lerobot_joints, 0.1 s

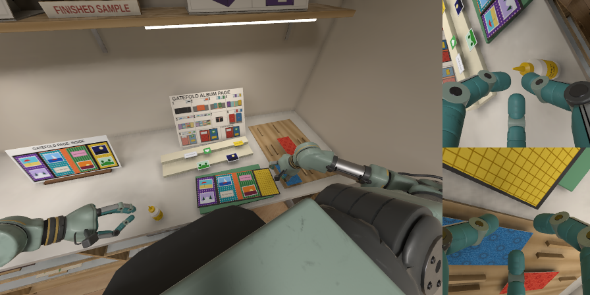R joints -40 63 17 128 64 -80 69, 305 -473 70, 36 -11 -93, 89 -26 37, 39, tips 0 -28 147, 24 14 147, -24 14 146. L joints 61 68 -84 126 109 -43 31, 374 153 178, 10 -74 -67, -90 21 -37, 14, tips 0 15 147, 13 -7 147, -14 -7 147. Torso joints 492. Base. Head -29 49. Camera 92 -38 685, 58 -31 -75, -48 -88 0
{"right_j1.pos": -40.1, "right_j2.pos": 63.2, "right_j3.pos": 17.0, "right_j4.pos": 127.6, "right_j5.pos": 64.5, "right_j6.pos": -79.5, "right_j7.pos": 69.1, "right_grip.pos": 28, "right_thumb_x.pos": 0.0, "right_thumb_y.pos": -27.9, "right_thumb_z.pos": 147.0, "right_index_x.pos": 24.1, "right_index_y.pos": 13.7, "right_index_z.pos": 146.8, "right_middle_x.pos": -23.8, "right_middle_y.pos": 13.8, "right_middle_z.pos": 146.4, "left_j1.pos": 61.0, "left_j2.pos": 68.2, "left_j3.pos": -84.5, "left_j4.pos": 125.7, "left_j5.pos": 108.7, "left_j6.pos": -43.0, "left_j7.pos": 31.3, "left_grip.pos": 10, "left_thumb_x.pos": 0.0, "left_thumb_y.pos": 14.6, "left_thumb_z.pos": 146.8, "left_index_x.pos": 13.2, "left_index_y.pos": -7.2, "left_index_z.pos": 146.8, "left_middle_x.pos": -13.5, "left_middle_y.pos": -7.4, "left_middle_z.pos": 146.5, "t1.pos": 492.5, "forward.pos": 0.0, "left.pos": 0.0, "turn_left.pos": 0.0, "pan.pos": -28.5, "tilt.pos": 48.7}

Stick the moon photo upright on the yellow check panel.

{"right_j1.pos": -38.3, "right_j2.pos": 62.3, "right_j3.pos": 14.4, "right_j4.pos": 126.0, "right_j5.pos": 62.9, "right_j6.pos": -78.5, "right_j7.pos": 68.1, "right_grip.pos": 28, "right_thumb_x.pos": 0.0, "right_thumb_y.pos": -27.5, "right_thumb_z.pos": 146.9, "right_index_x.pos": 24.3, "right_index_y.pos": 13.7, "right_index_z.pos": 146.8, "right_middle_x.pos": -24.0, "right_middle_y.pos": 13.7, "right_middle_z.pos": 146.4, "left_j1.pos": 61.0, "left_j2.pos": 68.2, "left_j3.pos": -84.5, "left_j4.pos": 125.7, "left_j5.pos": 108.7, "left_j6.pos": -43.0, "left_j7.pos": 31.3, "left_grip.pos": 10, "left_thumb_x.pos": 0.0, "left_thumb_y.pos": 14.6, "left_thumb_z.pos": 146.8, "left_index_x.pos": 13.5, "left_index_y.pos": -7.4, "left_index_z.pos": 146.4, "left_middle_x.pos": -14.0, "left_middle_y.pos": -6.8, "left_middle_z.pos": 146.3, "t1.pos": 492.4, "forward.pos": 0.0, "left.pos": 0.0, "turn_left.pos": 0.0, "pan.pos": -28.5, "tilt.pos": 48.7}
